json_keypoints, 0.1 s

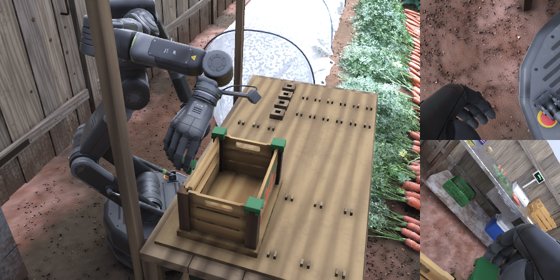R 93 -785 1100, -28 -7 -96, -46 -86 20, 31, tips 15 24 124, 21 69 126, 4 70 125, -12 63 121, -28 65 109. L 170 250 411, -65 5 -76, -76 8 65, 42, tips 15 -18 125, 21 -75 125, 4 -75 125, -12 -76 122, -27 -78 109. Base. Camera 21 -1519 1672, 14 81 -57, 99 -17 -1
{"right": {"points": [127.2, -776.7, 1214.7, 104.9, -763.4, 1094.8, 81.4, -807.3, 1105.1], "thumb": [14.8, 23.7, 123.9], "index": [21.3, 69.1, 125.7], "middle": [4.1, 69.8, 125.2], "ring": [-12.1, 62.7, 121.4], "little": [-28.0, 65.0, 109.2]}, "left": {"points": [247.6, 243.5, 502.7, 146.7, 252.4, 431.3, 193.4, 247.7, 391.3], "thumb": [15.1, -18.3, 124.5], "index": [21.0, -74.7, 125.2], "middle": [4.1, -75.3, 125.3], "ring": [-12.4, -75.9, 121.7], "little": [-27.3, -77.7, 109.0]}, "base": [0.0, 0.0, 0.000]}

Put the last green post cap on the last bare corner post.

{"right": {"points": [126.3, -778.4, 1179.6, 100.3, -771.6, 1061.4, 83.4, -802.4, 1068.7], "thumb": [16.8, 42.8, 118.6], "index": [20.7, 56.0, 122.5], "middle": [4.3, 64.4, 123.6], "ring": [-12.1, 63.4, 121.4], "little": [-27.9, 64.8, 109.2]}, "left": {"points": [247.8, 243.8, 502.5, 146.9, 252.5, 431.1, 193.5, 247.7, 391.2], "thumb": [14.7, -18.3, 124.0], "index": [20.9, -74.9, 125.2], "middle": [4.1, -75.2, 125.4], "ring": [-12.4, -75.7, 121.7], "little": [-27.0, -77.3, 108.9]}}
